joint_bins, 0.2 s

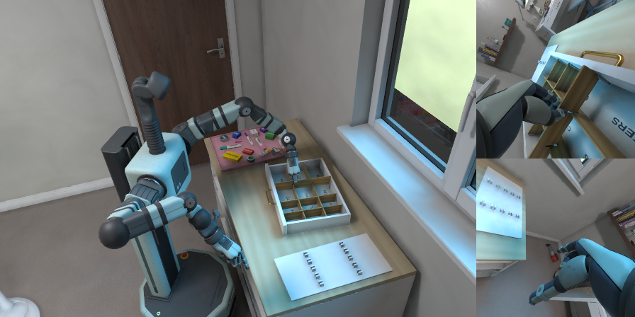R joints 160 64 38 129 72 7 -20, 441 -332 992, 1 0 -100, 97 -25 1, 61, tips 13 -11 103, 12 90 104, 5 37 62, -8 34 55. L joints 115 26 -12 74 -50 -31 -76, 552 288 826, 13 -3 -99, -26 96 -6, 0, tips 13 -32 104, 18 -45 106, 3 -44 105, -10 -43 102. Torso joints 670. Base. Camera 742 -1071 2025, -25 76 -60, 96 25 -9

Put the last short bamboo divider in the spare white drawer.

128 128 128 128 128 128 128 193 128 128 128 128 128 128 128 128 128 128 128 128 128 128 128 129 128 129 128 0 128 128 128 128 128 128 128 128 128 128 128 128 128 128 128 128
